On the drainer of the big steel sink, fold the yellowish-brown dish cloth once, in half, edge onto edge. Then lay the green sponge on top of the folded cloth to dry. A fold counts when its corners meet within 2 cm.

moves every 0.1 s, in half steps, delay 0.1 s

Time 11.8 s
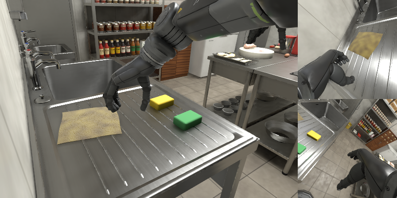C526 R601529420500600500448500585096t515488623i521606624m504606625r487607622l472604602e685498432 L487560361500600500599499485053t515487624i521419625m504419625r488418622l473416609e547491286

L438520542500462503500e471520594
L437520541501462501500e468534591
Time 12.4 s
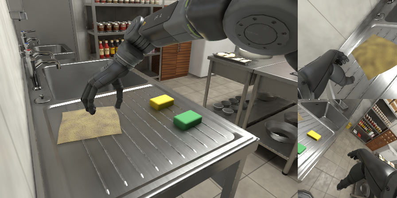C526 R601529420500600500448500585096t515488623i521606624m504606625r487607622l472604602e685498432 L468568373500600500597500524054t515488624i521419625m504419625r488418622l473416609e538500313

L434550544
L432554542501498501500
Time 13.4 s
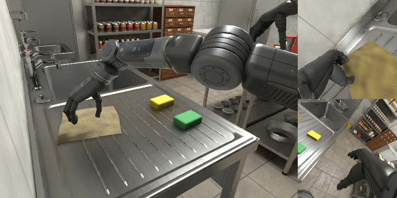C526 R601529420500600500448500585096t515488623i521606624m504606625r487607622l472604602e685498432 L451583385499600501596500529054t515488624i521419625m504419625r488418622l473416609e536524341

hold
L509504489
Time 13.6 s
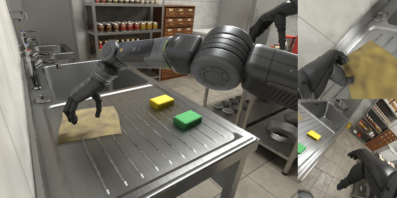C526 R601529420500600500448500585096t515488623i521606624m504606625r487607622l472604602e685498432 L451583385499600500596500529054t515488624i521419625m504419625r488418622l473416609e536524341

L519516474
L524530464500498500500
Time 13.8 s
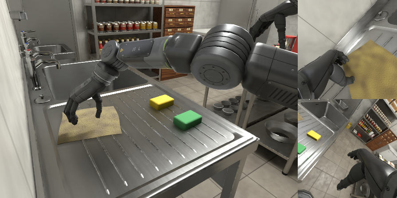C526 R601529420500600500448500585096t515488623i521606624m504606625r487607622l472604602e685498432 L451584384499600500596501529054t515488624i521419625m504419625r488418622l473416609e536523340

L525534465
L516534476
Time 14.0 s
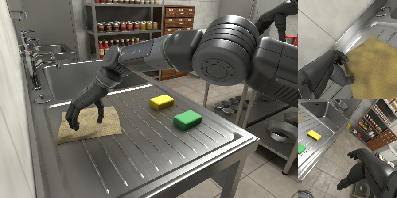C526 R601529420500600500448500585096t515488623i521606624m504606625r487607622l472604602e685498432 L453588380499600500595501530054t515488624i521419625m504419625r488418622l473416609e535519335

L510528490
L504520496
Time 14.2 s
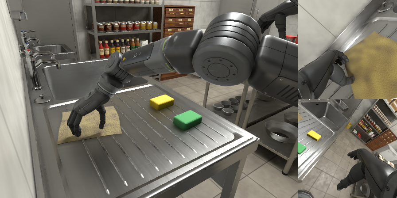C526 R601529420500600500448500585096t515488623i521606624m504606625r487607622l472604602e685498432 L454591378499600501595501530054t515488624i521419625m504419625r488418622l473416609e534518333

L503512500
L503506500
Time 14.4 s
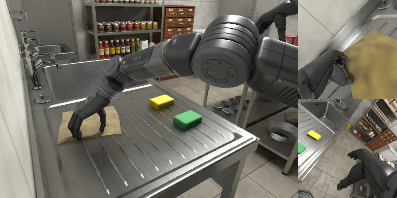C526 R601529420500600500448500585096t515488623i521606624m504606625r487607622l472604602e685498432 L455593378499600500595500530054t515488624i521419625m504419625r488418622l473416609e534519333

L504504499
hold
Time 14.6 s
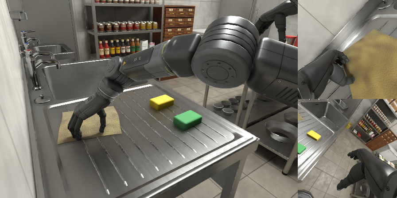C526 R601529420500600500448500585096t515488623i521606624m504606625r487607622l472604602e685498432 L455593378499600500595501530054t515488624i521419625m504419625r488418622l473416609e534519333

hold
L503504500499500499500
hold
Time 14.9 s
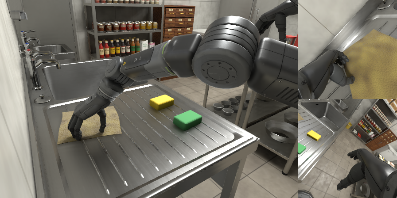C526 R601529420500600500448500585096t515488623i521606624m504606625r487607622l472604602e685498432 L455593378499600501595501530054t515488624i521419625m504419625r488418622l473416609e534519333

hold
Lt500499501
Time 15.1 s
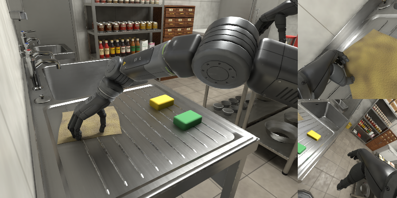C526 R601529420500600500448500585096t515488623i521606624m504606625r487607622l472604602e685498432 L455593378499600500595501530054t515488624i521419625m504419625r488418622l473416609e534520333

Lt500494500i500505500m500505500r500505500l500505500
hold
L503504497t500495500i500505500r500505500l500505500
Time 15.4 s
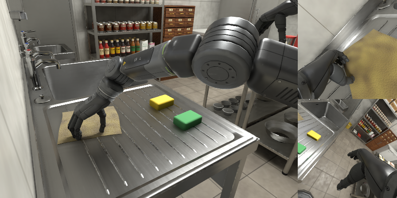C526 R601529420500600500448500585096t515488623i521606624m504606625r487607622l472604602e685498432 L455593378499600500595501530052t515487625i521419625m504419625r488419622l473418609e534520334

Lt500496500i500505500m500505500r500505500l500505500
Lt500496500i500505500r500505500l500505500
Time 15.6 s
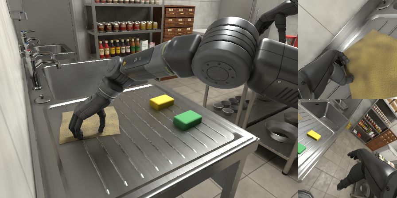C526 R601529420500600500448500585096t515488623i521606624m504606625r487607622l472604602e685498432 L455593378499600500595501530046t515484624i521422625m504423625r488423622l473421609e534520334

Lt500496500i500505500m500504500r500505500l500505500
Lt500496500i500505500m500504500r500505500l500505500
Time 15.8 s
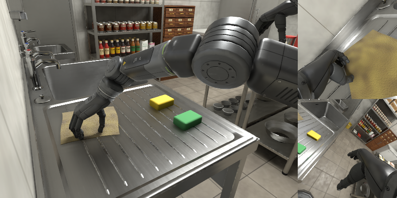C526 R601529420500600500448500585096t515488623i521606624m504606625r487607622l472604602e685498432 L455593378499600500595501530041t515482624i521425625m504426625r488427622l472425609e534520333

Lt500496500i500505500m500504500r500505500l500505500
Lt500495500i500505500m500504500r500505500l500505500
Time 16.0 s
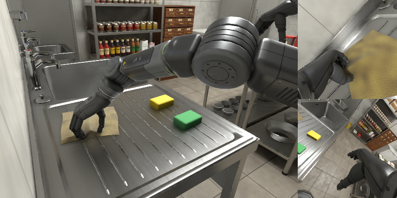C526 R601529420500600500448500585096t515488623i521606624m504606625r487607622l472604602e685498432 L455593378499600500595501530038t515481624i521427625m504428625r488429622l472428609e534520333

Lt500495500i500505500m500504500r500505500l500505500
Lt501495500i500505500m500504500r500505500l500505500
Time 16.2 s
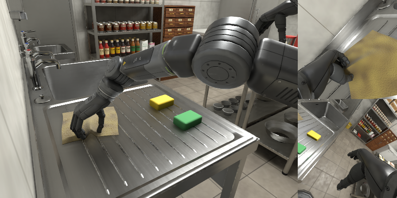C526 R601529420500600500448500585096t515488623i521606624m504606625r487607622l472604602e685498432 L455593378499600500595501530033t514479624i521430625m504431625r488432622l472431609e534520333

Lt501495500i500505500m500504500r500505500l500505500
Lt501495500i500505500m500504500r500505500l500505500
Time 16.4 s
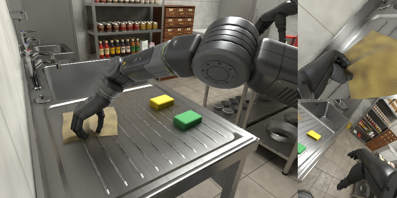C526 R601529420500600500448500585096t515488623i521606624m504606625r487607622l472604602e685498432 L455593378499600500595501530028t514476624i521432625m504433625r488435622l472434609e534520333

Lt500495500i500505500m500504500r500505500l500505500
Lt500495500i500505500m500504500r500505500l500505500
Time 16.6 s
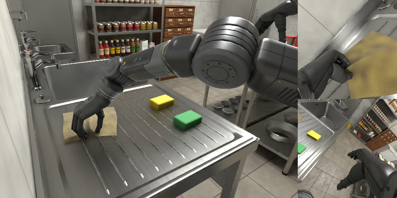C526 R601529420500600500448500585096t515488623i521606624m504606625r487607622l472604602e685498432 L455593378499600500595501530023t515474625i521435625m504436625r488438622l472437609e534520333

Lt500495500i500505500m500504500r500504500
Lt500494500i500505500m500504500
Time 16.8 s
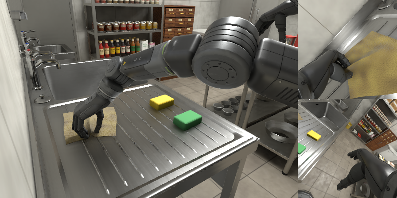C526 R601529420500600500448500585096t515488623i521606624m504606625r487607622l472604602e685498432 L455593378499600500595501530018t515471625i521438625m504438625r488441622l472440609e534520333

Lt500494500i500505500m500504500
Lt500494500m500504500
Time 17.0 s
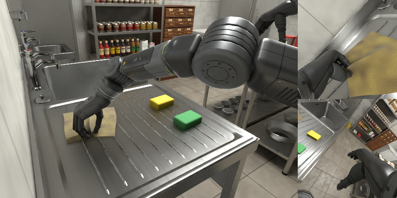C526 R601529420500600500448500585096t515488623i521606624m504606625r487607622l472604602e685498432 L455593378499600500595501530012t515468625i521441625m504441625r488443622l472442609e534520333

Lt501497499m500501500r500504500l500503500
Lt501493498i500504499m500502500r500506500l500505500
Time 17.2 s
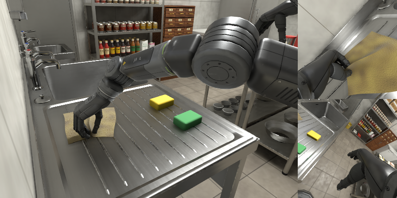C526 R601529420500600500448500585096t515488623i521606624m504606625r487607622l472604602e685498432 L455593378499600500595501530006t515465625i521444625m504443625r488444622l472442609e534520333

Lt501489496i500506498m500503499l500505500
Lt501489497i500506498
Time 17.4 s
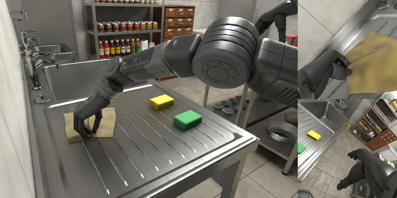C526 R601529420500600500448500585096t515488623i521606624m504606625r487607622l472604602e685498432 L455593378499600500595501530003t515463624i521445625m504444625r488447622l472445609e534520333

hold
L504492504493508501500
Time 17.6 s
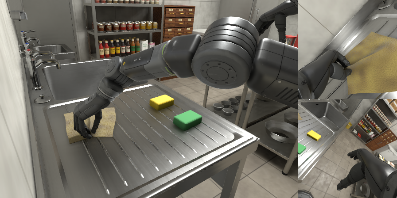C526 R601529420500600500448500585096t515488623i521606624m504606625r487607622l472604602e685498432 L454593378499600500595501530001t515462624i521446625m504445625r488449622l472447609e534520333

L505472511483518505500t501491497r500502500l501501500
L505454520474526508500t501493498i499505499e505494511
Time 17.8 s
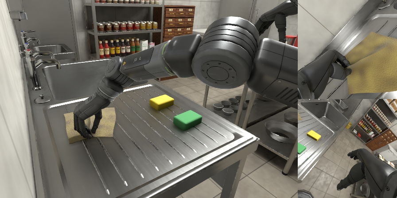C526 R601529420500600500448500585096t515488623i521606624m504606625r487607622l472604602e685498432 L455593378499600499596501529001t515461624i521446625m504445625r487449622l472448609e534520334

L508440523472528508500t500494498i499504499e508490512
L509442521472528508500t500495499m500501500e505494509
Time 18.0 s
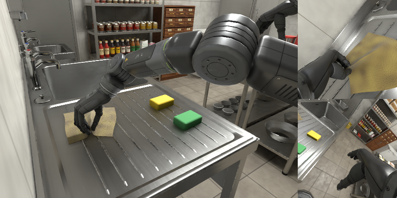C526 R601529420500600500448500585096t515488623i521606624m504606625r487607622l472604602e685498432 L454590380496600491598506520001t515461624i521446625m504445625r487450622l473448609e535518335

L509440524473530509500t500496499i500503499e508486514
L512446524470530509500t500497499l500501500e511488512
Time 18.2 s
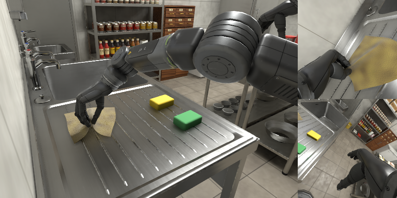C526 R601529420500600500448500585096t515488623i521606624m504606625r487607622l472604602e685498432 L455583382491598480599511507001t515461624i520446626m504445625r487450622l473448609e536517336

L513446529470530509500t500498499r500501499e510490516
L516450529472528508500i500502499e511490514
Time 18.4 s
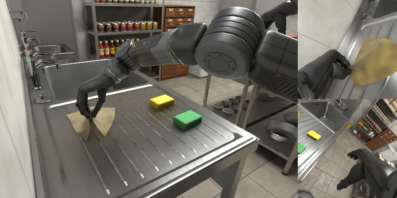C526 R601529420500600500448500585096t515488623i521606624m504606625r487607622l472604602e685498432 L456577384486595471599514496001t515462624i521446626m504445625r487450622l473449609e537515337

L518450530473528509500t500498500e508490512
L519452529473528509500t500498500e507492504
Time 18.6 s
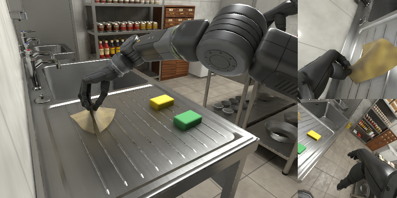C526 R601529420500600500448500585096t515488623i521606624m504606625r487607622l472604602e685498432 L457574386481592466598515488001t515462624i521446625m504445625r487451622l473449609e537514338

L520450530470530509500e504496504
L522454529472530508500t500499500e503496503
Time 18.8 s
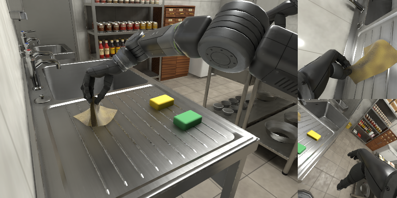C526 R601529420500600500448500585096t515488623i521606624m504606625r487607622l472604602e685498432 L458569389475588460596517477001t515462624i521446625m504445625r487451621l473449609e538513338

L520454530472530508500e501500501
L520452530473528509500e501500501
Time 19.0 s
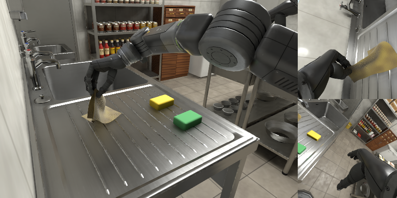C526 R601529420500600500448500585096t515488623i521606624m504606625r487607622l472604602e685498432 L460564392466582453591516463001t515462625i521446625m504445625r487451621l473449609e538512338

L520452530470528509500e503502503
L522452529470530509500e503496503
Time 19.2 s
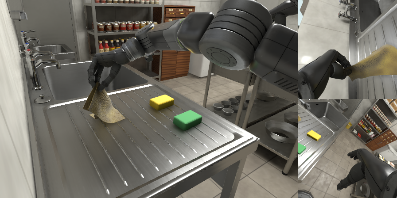C526 R601529420500600500448500585096t515488623i521606624m504606625r487607622l472604602e685498432 L461560395461577450588515455001t515462625i521446625m504445625r487451621l473449609e538513339

L522454529472530508500e503496500
L522452529473530509500i500501500e501494501
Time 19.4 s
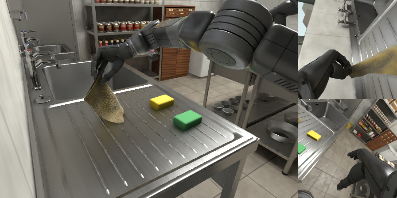C526 R601529420500600500448500585096t515488623i521606624m504606625r487607622l472604602e685498432 L462556398454571446583513445001t515462625i521446625m504445625r487451621l473449609e539512339

L521452527473528509500e501498501
L521454527472528508500e503498500
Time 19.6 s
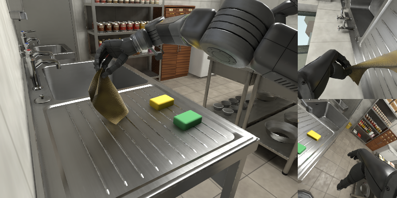C526 R601529420500600500448500585096t515488623i521606624m504606625r487607622l472604602e685498432 L464551400446564445576510436001t515462625i521446625m504445625r487451621l473449609e539512339

L519456526472528508500i500502500r500501500e504494502
L515464519479522507500e503492500
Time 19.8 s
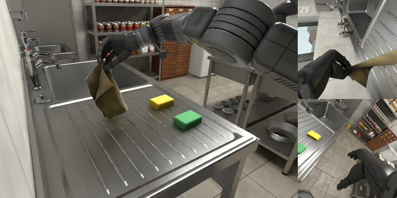C526 R601529420500600500448500585096t515488623i521606624m504606625r487607622l472604602e685498432 L465546403439557445570505429001t515462625i521446626m504445625r487451621l473449609e539511339

L511478509t500498499l500501500e501496499
hold
